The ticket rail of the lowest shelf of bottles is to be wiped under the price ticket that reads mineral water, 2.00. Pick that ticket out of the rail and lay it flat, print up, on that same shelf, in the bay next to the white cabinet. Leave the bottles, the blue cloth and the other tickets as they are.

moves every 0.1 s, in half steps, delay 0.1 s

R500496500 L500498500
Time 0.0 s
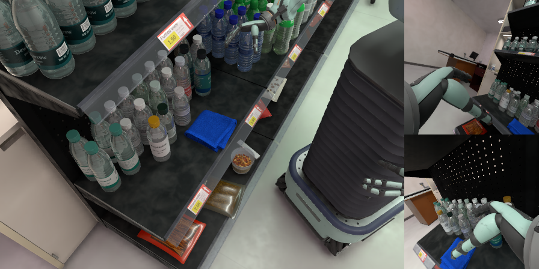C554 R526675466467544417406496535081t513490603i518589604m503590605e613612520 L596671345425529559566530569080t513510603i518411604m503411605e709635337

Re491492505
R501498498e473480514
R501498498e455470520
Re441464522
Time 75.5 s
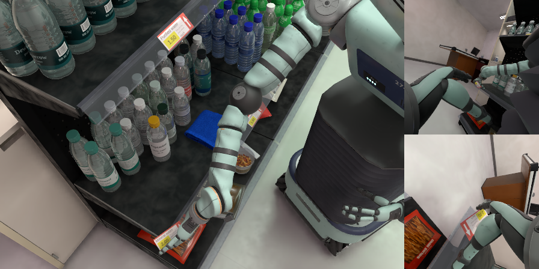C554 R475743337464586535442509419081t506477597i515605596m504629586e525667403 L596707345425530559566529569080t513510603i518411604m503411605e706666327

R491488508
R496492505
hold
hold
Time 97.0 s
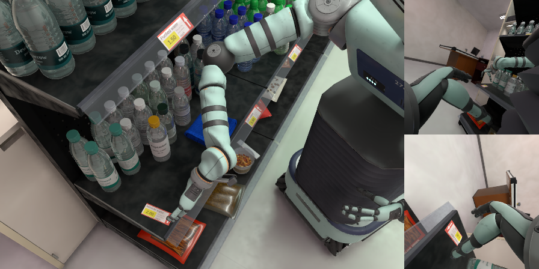C554 R478718346457588520454498411081t513490603i518588605m503589606e507652428 L596707345425530559566529569080t513510603i518411604m503411605e706666327

hold
hold
hold
hold
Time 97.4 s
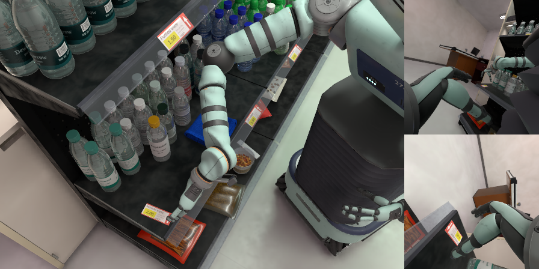C554 R478718346457588520454498411081t513490603i518588605m503589606e507652428 L596707345425530559566529569080t513510603i518411604m503411605e706666327

hold
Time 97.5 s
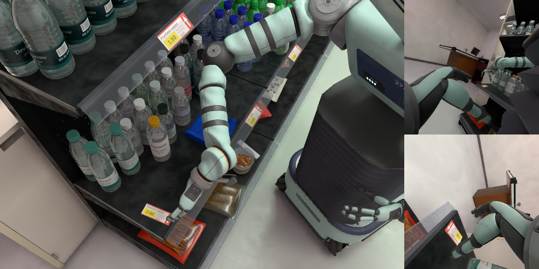C554 R478718346457588520454498411081t513490603i518588605m503589606e507652428 L596707345425530559566529569080t513510603i518411604m503411605e706666327

hold
hold
hold
hold
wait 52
done
